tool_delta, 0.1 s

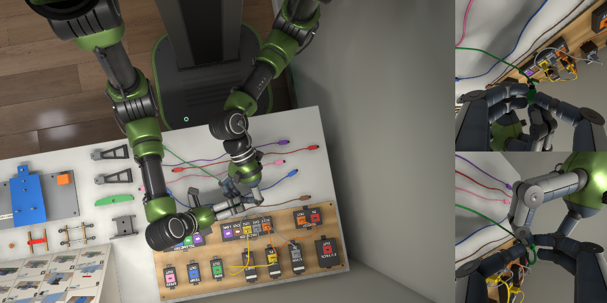R 40 1273 -40, 90 27 33, 25 -96 10, 14, tips 0 -16 129, 12 15 130, -12 15 130. L 34 1280 -35, -13 72 -68, 80 -33 -50, 7, tips 0 13 128, 12 -12 131, -12 -12 130. Base. Camera 1401, 0 100 8, 100 0 0

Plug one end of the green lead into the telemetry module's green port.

R500500501500500500493t500505500i500496500m500496500 L499500500500500500493t500492495i500508496m500507496 B500500500
